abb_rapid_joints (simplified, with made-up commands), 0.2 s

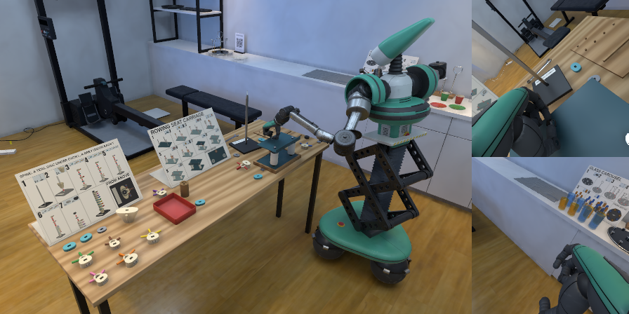R joints 114 78 -116 115 -134 63 -71, 546 -363 169, 27 22 -94, 64 -77 1, 34, tips 16 13 110, 15 80 110, 6 44 74, -10 40 66, -21 39 60. L joints -38 42 56 120 62 -66 -1, 331 532 122, -2 0 -100, -98 -20 2, 1, tips 18 -35 106, 18 -60 107, 7 -44 73, -9 -40 65, -21 -39 59. Torso joints 213. Base. Camera -1009 1512 940, 76 -43 -49, -49 -87 1
T_ROB_R: MoveAbsJ [113.6,78.3,-116.1,115.5,-134.3,62.9,-71.4], v10, fine, tool0;
T_ROB_R: g_MoveTo 33.9;
T_ROB_R: Set_thumb [15.5,12.9,109.7];
T_ROB_R: Set_index [15.2,80.0,110.3];
T_ROB_R: Set_middle [6.1,43.8,74.4];
T_ROB_R: Set_ring [-10.0,40.0,65.9];
T_ROB_R: Set_little [-21.0,39.3,59.6];
T_ROB_L: MoveAbsJ [-38.3,41.7,56.1,120.0,62.5,-66.5,-0.8], v10, fine, tool0;
T_ROB_L: g_MoveTo 1.4;
T_ROB_L: Set_thumb [18.0,-35.2,105.6];
T_ROB_L: Set_index [18.3,-59.6,106.7];
T_ROB_L: Set_middle [6.7,-43.6,72.6];
T_ROB_L: Set_ring [-9.5,-40.0,65.2];
T_ROB_L: Set_little [-21.2,-39.2,58.7];
Set_torso [213.0];
Set_base [0.0,0.0,0.0];

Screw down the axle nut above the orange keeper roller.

T_ROB_R: MoveAbsJ [113.5,78.2,-116.2,115.3,-134.3,62.7,-71.4], v10, fine, tool0;
T_ROB_R: g_MoveTo 34.0;
T_ROB_R: Set_thumb [15.6,13.0,109.7];
T_ROB_R: Set_index [15.2,79.9,110.2];
T_ROB_R: Set_middle [6.3,43.7,74.8];
T_ROB_R: Set_ring [-10.0,40.1,65.2];
T_ROB_R: Set_little [-21.5,39.3,58.9];
T_ROB_L: MoveAbsJ [-36.3,47.9,56.2,107.9,85.7,-71.0,-37.6], v300, fine, tool0;
T_ROB_L: g_MoveTo 0.0;
T_ROB_L: Set_thumb [20.0,-51.2,96.6];
T_ROB_L: Set_index [21.3,-45.6,98.7];
T_ROB_L: Set_middle [6.7,-43.6,69.6];
T_ROB_L: Set_ring [-9.5,-40.0,62.2];
T_ROB_L: Set_little [-20.2,-39.2,55.7];
